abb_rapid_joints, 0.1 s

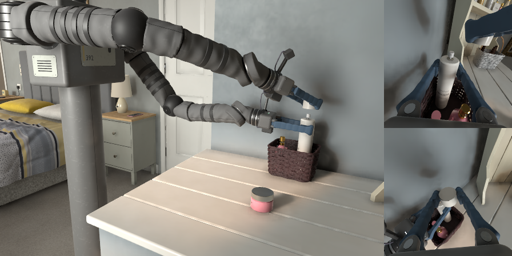R joints 88 3 -110 51 60 -11 -131, 821 129 998, 70 59 -40, 65 -76 0, 42. L joints 32 9 -24 69 -27 -23 -122, 824 177 903, 99 -5 -10, -5 -100 0, 39. Camera 817 -827 1120, -38 90 -23, 92 39 1
T_ROB_R: MoveAbsJ [87.5,3.1,-109.7,51.5,59.8,-10.8,-131.4], vmax, fine, tool0;
T_ROB_R: g_MoveTo 42.4;
T_ROB_L: MoveAbsJ [32.1,9.3,-24.1,69.4,-26.5,-23.0,-121.8], vmax, fine, tool0;
T_ROB_L: g_MoveTo 39.4;

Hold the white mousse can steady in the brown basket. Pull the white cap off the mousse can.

T_ROB_R: MoveAbsJ [78.0,11.5,-95.8,59.1,41.5,-17.4,-125.7], vmax, fine, tool0;
T_ROB_R: g_MoveTo 34.0;
T_ROB_L: MoveAbsJ [32.1,9.3,-24.0,69.3,-26.6,-23.0,-121.8], vmax, fine, tool0;
T_ROB_L: g_MoveTo 34.4;
